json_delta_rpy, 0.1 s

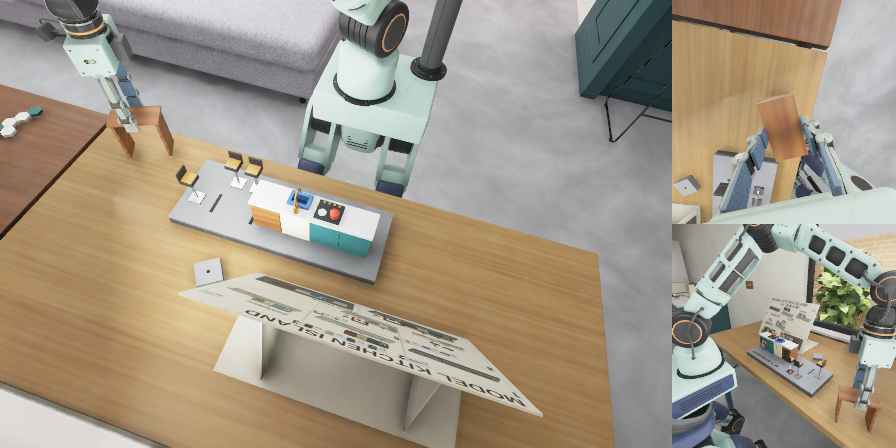R 293 -445 123, -1 0 -100, -91 -42 0, 55. Base. Camera 760 115 679, -52 -10 -85, -29 96 6

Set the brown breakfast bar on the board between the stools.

{"arm": {"position": {"x": 2.0, "y": 4.9, "z": 15.7}, "rotation": {"roll": 0.0, "pitch": 0.0, "yaw": -0.3}, "grip": 0.37}}
